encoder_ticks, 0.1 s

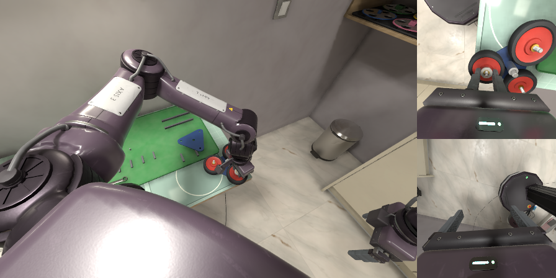R joints 127 68 -136 128 -73 4 69, 365 -291 972, 0 1 -100, -97 25 0, 110. L joints 86 28 -112 104 -62 -14 133, 429 77 850, 10 -6 -99, 50 87 0, 27. Torso joints 773. Base. Head 30 54. Camera 118 35 1475, 51 29 -81, 50 -87 0
3490,2821,502,3500,1217,2090,2835,110,3023,2372,769,3228,1342,1891,3562,27,773,0,0,2048,2390,2663

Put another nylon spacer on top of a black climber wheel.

3490,2821,502,3499,1217,2090,2835,110,3022,2348,773,3198,1317,1921,3565,0,773,0,0,2048,2389,2662
